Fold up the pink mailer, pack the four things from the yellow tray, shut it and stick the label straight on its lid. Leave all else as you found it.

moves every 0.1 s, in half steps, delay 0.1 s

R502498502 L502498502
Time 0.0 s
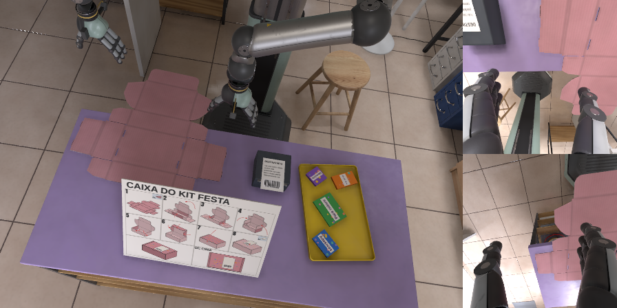C562 R411723456500600501598500480126t500425645i523574647m500574647r477574647e419637526 L525727404500600501402499520126t500576645i523426647m500426647r477426647e594627407

R502494502500490500500t500503500i500496500m500496500r500496500 L502494502500490500500t500496500i500504500m500504500r500504500
R502490502500476500500t500505500i500495500m500495500r500495500 L502486502500476500500t500495500i500505500m500505500r500505500e494480503
R502486502500468500500e500488498 L502482502500466500500t500495500i500505500m500505500r500505500e497478505
R503486504500464500500t500504500i500496500m500496500r500496500e498482498 L502480502500464500500t500496500i500504500m500504500r500504500e498484502
R505490503500472500500t500503500i500496500m500496500r500496500e497482496 L502486502500472500500t500496500i500504500m500504500r500504500e499488504
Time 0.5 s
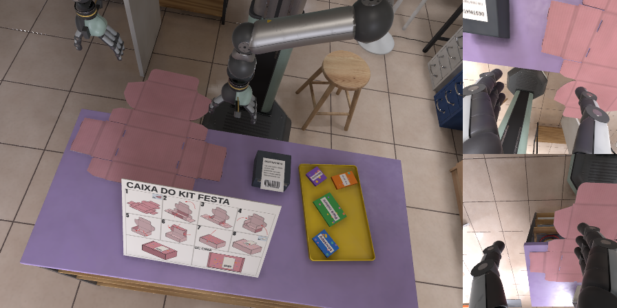C562 R411722456500600501600500499121t500430645i523568647m500568647r477568647e419637525 L525725404500600501400500501121t500570645i523432647m500432647r477432647e594624407

R504494501500486500500t500503500i500496500m500496500r500496500e497490494 Li500504500m500504500r500504500
Rt500503500i500496500m500496500r500496500 L503498504t500497500i500504500m500504500r500504500
Rt500503500i500496500m500496500r500496500 Lt500497500i500504500m500504500r500504500
Rt500503499i500496499m500496499r500496499 Lt500497500i500504500m500504500r500504500
Rt500503499i500496499m500496499r500496499 Lt500497500i500504500m500504500r500504500
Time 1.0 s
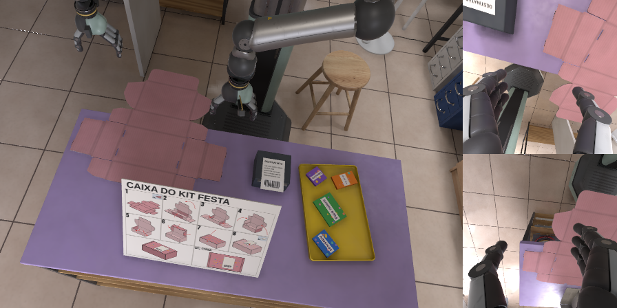C562 R411721456501600501600499508108t500435645i523561647m500561647r477561647e419635525 L525724404500600501400500492109t500565645i523439647m500439647r477439647e594623407

Rt500503500i500496500m500496500r500496500 Lt500497500i500504500m500504500r500504500
Rt500504500i500495500m500495500r500495500 L505498503t500497500i500504500m500504500r500504500
Rt500504500i500494500m500494500r500494500 L507498503t500497500i500504500m500504500r500504500
Rt500504500i500495500m500495500r500495500 L505496503t500496500i500504500m500504500r500504500
Rt500504500i500495500m500495500r500495500 Li500504500m500504500r500504500
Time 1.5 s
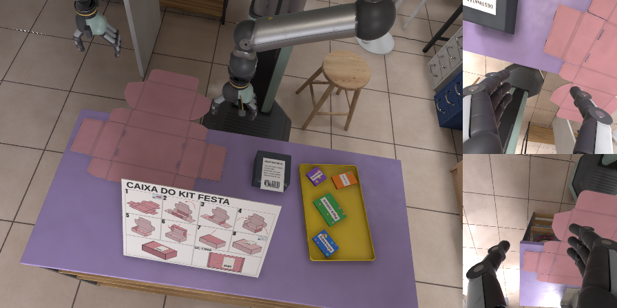C562 R411721456501600501600499508096t500440645i523553646m500553646r477553646e419635525 L526723405500600501400500492098t500560646i523445647m500445647r477445647e594623407

Rt500504500i500495500m500495500r500495500 Lt500496500i500504500m500504500r500504500
Rt500504500i500495500m500495500r500495500 Lt500496499i500504500m500504500r500504500
Rt500505500i500495500m500495500r500495500 L502500502t500496499i500504500m500504500r500504500
R502500502t500505500i500495500m500495500r500495500 L502504502t500496500i500504500m500504500r500504500
R502512502t500505500i500495500m500495500r500495500e499510496 L502514502t500496500i500505500m500505500r500505500e496516501
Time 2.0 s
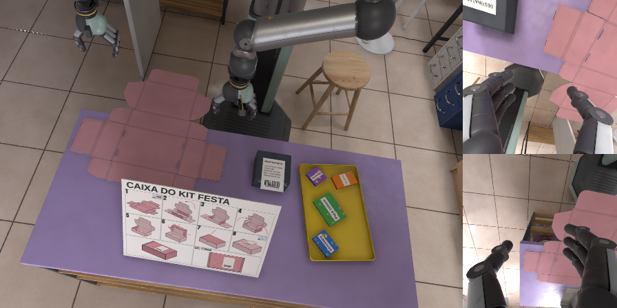C562 R411721456501600501600499508084t500445645i523546646m500546646r477546646e419635525 L526724405500600501400500492087t500555645i523450647m500450647r477450647e594623407

R502530502t500505500i500495500m500495500r500495500e499526496 L502530502t500496500i500505500m500505500r500505500e496532501
R503544504t500505500i500495500m500495500r500495500e499536496 L502546502t500496500i500505500m500505500r500505500e496546501
R502542502t500505500i500495500m500495500r500495500e499534496 L502542502t500496500i500505500m500505500r500505500e496542501
R502538502t500505500i500495500m500495500r500495500e499534496 L502538502t500495500i500505500m500505500r500505500e496540501
R502532502t500505500i500495500m500495500r500495500e499534496 L502532502t500495500i500505500m500505500r500505500e498536500
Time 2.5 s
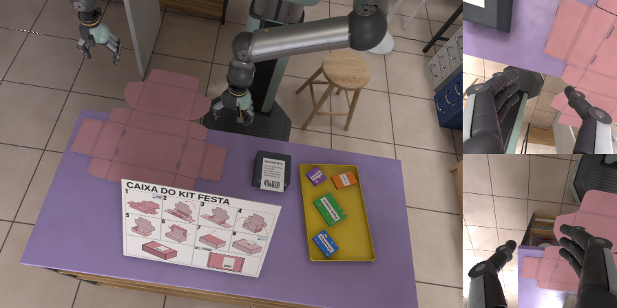C562 R411732456501600501600499508070t500452645i523539646m500539646r477539646e419644525 L526735405500600501400500492075t500550645i523458647m500458647r477458647e594633407

R502532502t500505500i500495500m500495500r500495500e499534496 L505532503t500495500i500505500m500505500r500505500e498536500
R502528502t500505500i500495500m500495500r500495500e500536498 L504528501t500496500i500505500m500505500r500505500e498534500
R502516502t500505500i500495500m500495500r500495500e500528498 L502516502t500496500i500505500m500505500r500505500e498524502
Rt500505500i500495500m500495500r500495500 Lt500495500i500505500m500505500r500505500
Rt500505500i500495500m500495500r500495500 Lt500495500i500505500m500505500r500505500
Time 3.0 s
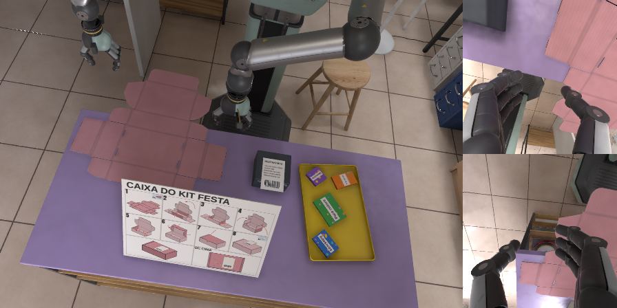C562 R411738456501600501600499508058t500458645i523533646m500533646r477533646e419652525 L526740405500600501400500492063t500545645i523464647m500464647r477464647e594640407

Rt500505500i500495500m500495500r500495500 Lt500495500i500505500m500505500r500505500
Rt500505500i500495500m500495500r500495500 Lt500495500i500505500m500505500r500505500
Rt500505500i500495500m500495500r500495500 Lt500495500i500505500m500505500r500505500
R502498502t500505500i500495500m500495500r500495500 Lt500495500i500505500m500505500r500505500
Rt500505500i500495500m500495500r500495500 L502500502t500495500i500506500m500506500r500506500 B500497500
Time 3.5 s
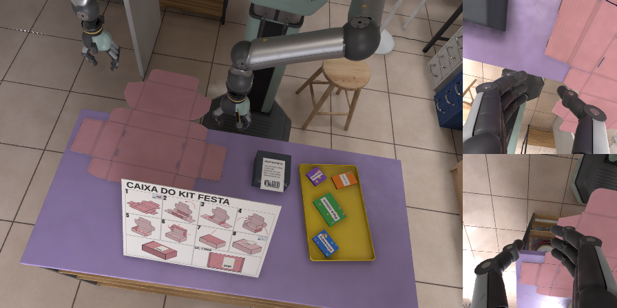C562 R411738456501600501600499508044t500464645i523526646m500526646r477526646e419652525 L526740405500600501400500492049t500538645i523471647m500471647r477471647e594640407

Rt500505500i500495500m500495500r500495500 Lt500495500i500506500m500506500r500506500 B502489501
Rt500506500i500495500m500495500r500495500 Lt500495500i500506500m500506500r500506500 B503478502
Rt500506500i500495500m500495500r500495500 Lt500495500i500506500m500506500r500506500 B505468503
Rt500506500i500495500m500495500r500495500 Lt500494500i500506500m500506500r500506500 B506460504
Rt500506500i500495500m500495500r500495500 Lt500494500i500506500m500506500r500506500 B507453505
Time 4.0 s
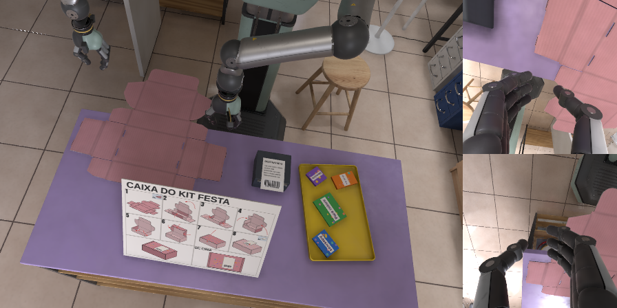C562 R399738455500600501600500509028t500472645i523518647m500518647r477518647e406652525 L514741405500600501400500491033t500531645i523480647m500480647r477480647e582640408

Rt500506500i500495500m500495500r500495500 Lt500494500i500506500m500506500r500506500 B507447506
Rt500506500i500495500m500495500r500495500 Lt500494500i500506500m500506500r500506500 B508445506
Rt500506500i500495500m500495500r500495500 Lt500494500i500506500m500506500r500506500 B508444505
Rt500506500 Lt500494500 B508447505
Rt500506500 Lt500494500 B508447505
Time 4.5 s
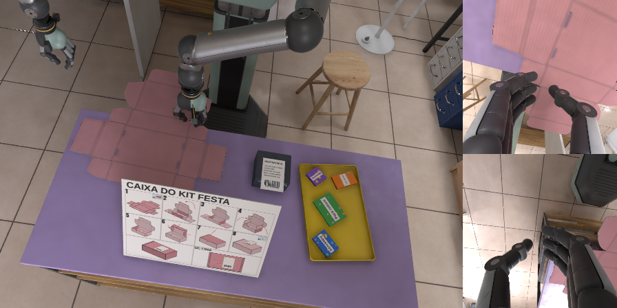C562 R372738454501600501599499511014t500480645i523511647m500511647r477511647e382652523 L489741405500600501401500489018t500523645i523488647m500488647r477488647e560640410

Rt500506500 Lt500494500 B507454505
Rt500506500 Lt500494500 B506460504
Rt500503499i500499500m500499500r500499500 Lt500494500 B505468503
Rt500501500i500499500m500499500r500499500 Lt500494500 B503477502
Rt500502500i500501500m500501500r500501500 Lt500497498i500502499m500502499r500502499 B501487501
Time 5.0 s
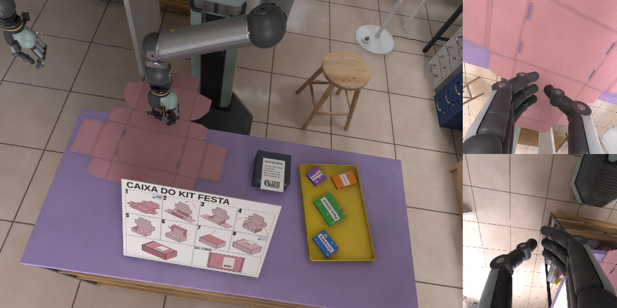C562 R351739451501600501599499512006t500487645i523510647m500510647r477510647e358652521 L468741405500600501401500488008t500515645i523490647m500490647r477490647e538640410

Ri500501500m500501500r500501500 Lt500497500i500500499m500500499r500500499
hold
Li500499500m500499500r500499500
hold
hold
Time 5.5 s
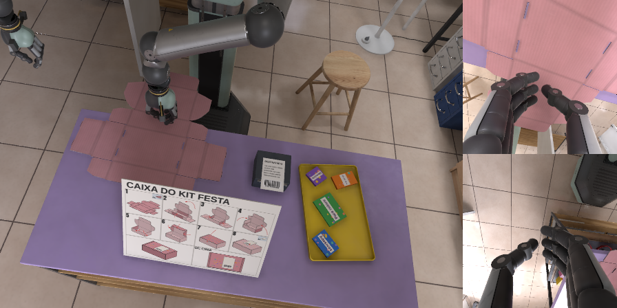C562 R350738451500600501599500513005t500488645i523510647m500510647r477510647e355652521 L467740405499600501401500488004t500511645i523490646m500490646r477490646e535640411

hold
hold
hold
hold
hold
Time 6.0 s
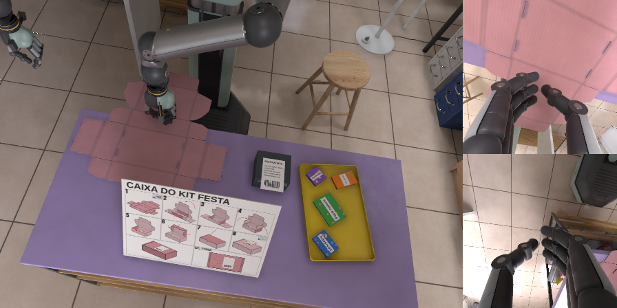C562 R349738451501600501599499512005t500488645i523510647m500510647r477510647e355652521 L467741405500600501401500488004t500511645i523490646m500490646r477490646e535640411

hold
hold
R502500502500498500500
R506500501500494498500
R509500502500492498500
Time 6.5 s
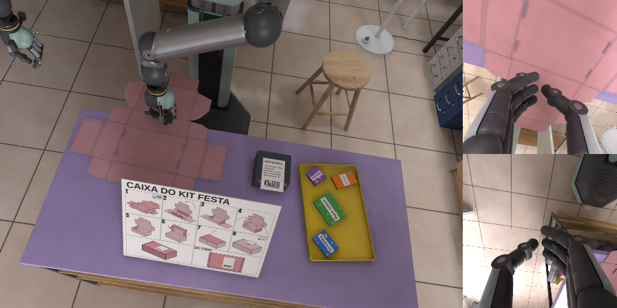C562 R350739451501600501599499514005t500488645i523510647m500510647r477510647e355652521 L467741405500600501401500488004t500511645i523490646m500490646r477490646e535640411

R509500502498492498500
R508502500498490498500
R508502500498486498500
R512504500497484496500
R514506499497484494500
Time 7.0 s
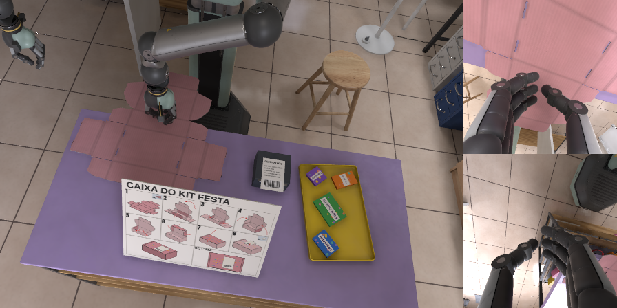C562 R351740451503600500597497524005t500488645i523510647m500510647r477510647e355652522 L467741405500600501401500488004t500511645i523490646m500490646r477490646e535640411

R514506499497482496500e500508498 Le496502499
R516506497497478496500e502510498
R519506494495478495500e500510498 Le496504499
R522508496495476493500e502506498
R524508495493474493500e501506496
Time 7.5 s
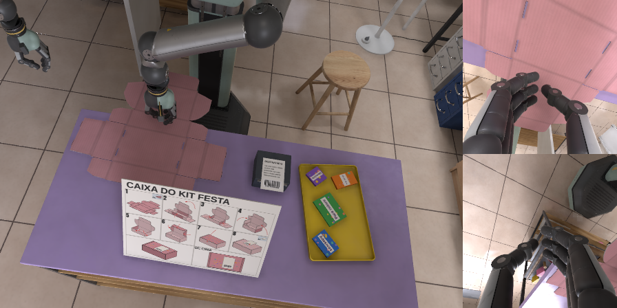C562 R356742449509600497589493544005t500488645i523510647m500510647r477510647e355655522 L467740405500600501401500488004t500511645i523490646m500490646r477490646e535640411

R526510495493472495500e501508496
R527508491493470495500e500506492
R529510490493468493500e500508492
R533510490490466492500e501510494
R535510489490464492500e500508492
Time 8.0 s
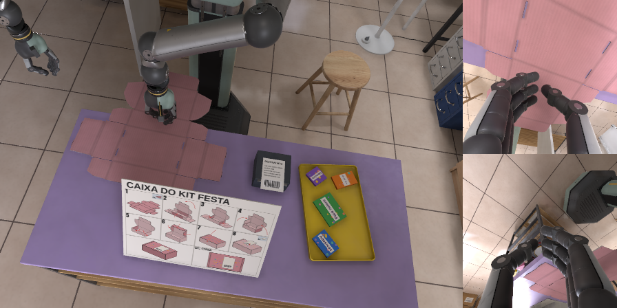C562 R362745447515599494575492566005t500488645i523510647m500510647r477510647e355657522 L467741405500600501401500488004t500511645i523490646m500490646r477490646e535640411

R537508489489464494500e501510494
R540508486489462494500e500510490
R542508484487462494500e500508488
R542506484487462494500
R544506483486460492500e502514487
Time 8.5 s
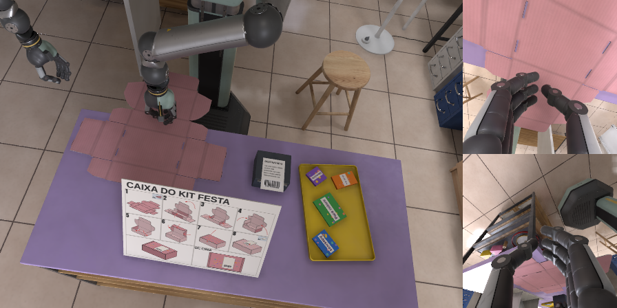C562 R372748442524597491547497588005t500488645i523510647m500510647r477510647e355660520 L467741405500600501401500488004t500511645i523490646m500490646r477490646e535640411

R545504481484458493500e501514485
R547502481483456495500e501514485
R547502481483456495500e502518479
R547500479483458495500e502514479
R547498481483458495500e502512477
